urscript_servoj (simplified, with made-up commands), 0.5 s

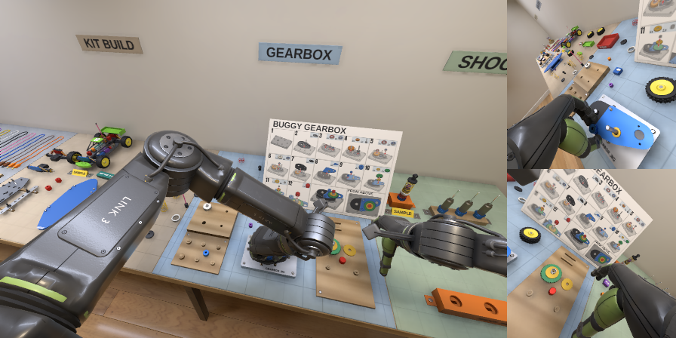R joints 95 59 -117 123 40 -59 82, 458 -232 112, -1 -1 -100, 100 0 -1, 96, tips 15 -13 123, 24 105 124, 6 106 125, -10 40 66, -21 39 59. L joints 89 2 -117 95 -103 98 -15, 413 39 62, 0 -2 -100, -34 -94 2, 24, tips 15 -27 124, 24 -66 125, 6 -66 125, -10 -40 65, -21 -38 58. Torso joints 449. Base. Camera 106 15 627, 74 16 -65, 21 -98 0
right: servoj([1.6614, 1.0346, -2.0416, 2.1424, 0.7035, -1.0351, 1.4384])
right: rq_move(0)
right: set_thumb([0.015, -0.013, 0.123])
right: set_index([0.024, 0.105, 0.124])
right: set_middle([0.006, 0.106, 0.125])
right: set_ring([-0.010, 0.040, 0.066])
right: set_little([-0.021, 0.039, 0.059])
left: servoj([1.5541, 0.0364, -2.0385, 1.6525, -1.8055, 1.7124, -0.2546])
left: rq_move(192)
left: set_thumb([0.015, -0.027, 0.124])
left: set_index([0.024, -0.066, 0.125])
left: set_middle([0.006, -0.066, 0.125])
left: set_ring([-0.010, -0.040, 0.065])
left: set_little([-0.021, -0.038, 0.058])
set_torso([0.449])
set_base([0.000, 0.000, 0.0000])

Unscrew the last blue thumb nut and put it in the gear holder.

right: servoj([1.6373, 1.0404, -2.0170, 2.1404, 0.6997, -1.0404, 1.4279])
right: set_thumb([0.015, -0.012, 0.123])
left: servoj([1.6150, 0.3047, -2.1541, 2.0670, -2.4519, 1.3280, -1.0011])
left: rq_move(193)
left: set_thumb([0.015, -0.028, 0.124])
left: set_index([0.025, -0.065, 0.125])
left: set_ring([-0.010, -0.040, 0.066])
left: set_little([-0.021, -0.039, 0.059])
set_torso([0.450])
set_base([0.000, 0.000, -0.0003])
